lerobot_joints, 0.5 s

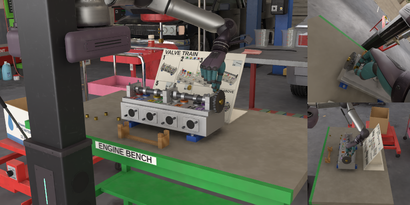R joints -11 91 -66 70 -128 -89 -51, 465 -222 177, 0 -1 -100, -100 0 0, 2, tips 14 35 124, 16 58 125, 6 44 68, -10 40 60, -21 39 54. Torso joints 915. Base. Camera -735 -825 499, 77 57 -27, 59 -81 -3
{"j1.pos": -11.0, "j2.pos": 91.4, "j3.pos": -66.0, "j4.pos": 69.9, "j5.pos": -128.0, "j6.pos": -88.6, "j7.pos": -50.5, "grip.pos": 2, "thumb_x.pos": 13.9, "thumb_y.pos": 34.5, "thumb_z.pos": 123.7, "index_x.pos": 15.8, "index_y.pos": 58.2, "index_z.pos": 125.3, "middle_x.pos": 6.0, "middle_y.pos": 44.1, "middle_z.pos": 68.5, "ring_x.pos": -9.8, "ring_y.pos": 40.1, "ring_z.pos": 60.0, "little_x.pos": -21.1, "little_y.pos": 39.3, "little_z.pos": 54.3, "t1.pos": 915.1, "forward.pos": 0.0, "left.pos": 0.0, "turn_left.pos": 0.0}

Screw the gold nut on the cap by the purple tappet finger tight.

{"j1.pos": 5.6, "j2.pos": 87.0, "j3.pos": -59.0, "j4.pos": 69.9, "j5.pos": -103.1, "j6.pos": -98.9, "j7.pos": 2.7, "grip.pos": 0, "thumb_x.pos": 16.5, "thumb_y.pos": 46.8, "thumb_z.pos": 120.0, "index_x.pos": 17.9, "index_y.pos": 44.2, "index_z.pos": 120.2, "middle_x.pos": 6.0, "middle_y.pos": 44.3, "middle_z.pos": 63.9, "ring_x.pos": -9.8, "ring_y.pos": 41.1, "ring_z.pos": 57.0, "little_x.pos": -21.2, "little_y.pos": 40.5, "little_z.pos": 51.2, "t1.pos": 915.1, "forward.pos": 0.0, "left.pos": 0.0, "turn_left.pos": 0.0}
